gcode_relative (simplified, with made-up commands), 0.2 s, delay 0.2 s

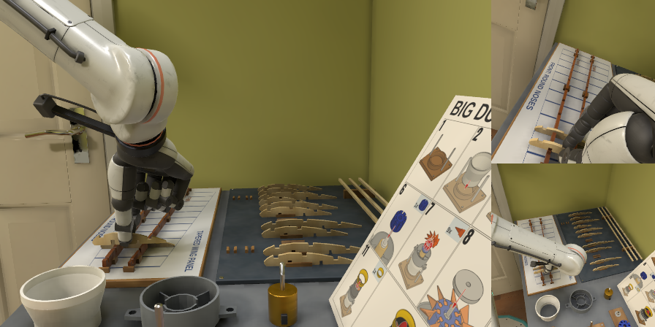R 448 70 50, -23 15 -96, 29 95 7, 0, tips 22 56 177, 23 76 178, 9 64 89, -14 61 80, -31 60 73. Base. Camera 535 -631 288, 15 97 -19, 99 -16 -3

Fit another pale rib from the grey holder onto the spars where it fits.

G91 G1 X0.0 Y0.0 Z0.0 A0.0 B0.0 C0.0 S0.1
M100 (middle) 0.0 -0.7 3.3
M100 (ring) 0.4 -0.6 1.6
M100 (little) 0.3 -0.6 2.1
